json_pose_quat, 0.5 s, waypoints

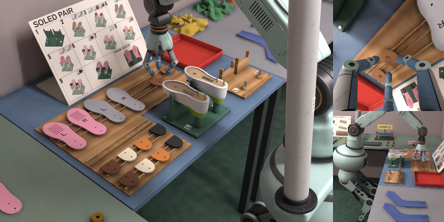R 549 -80 65, -1 0 -100, 96 29 -1, 43, tips 0 -32 146, 25 14 146, -25 14 146. Base. Camera -301 861 849, 52 -60 -61, -75 -66 1
{"arm": {"position": [0.549, -0.080, 0.065], "rotation": [0.002, -0.597, -0.803, 0.002], "gripper": 0.043, "thumb": [0.000, -0.032, 0.146], "index": [0.025, 0.014, 0.146], "middle": [-0.025, 0.014, 0.146]}, "base": [0.000, 0.000, 0.000]}

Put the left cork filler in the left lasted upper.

{"arm": {"position": [0.551, -0.079, 0.049], "rotation": [-0.001, -0.599, -0.801, 0.001], "gripper": 0.048, "thumb": [0.000, -0.031, 0.146], "index": [0.028, 0.016, 0.146], "middle": [-0.028, 0.016, 0.146]}}
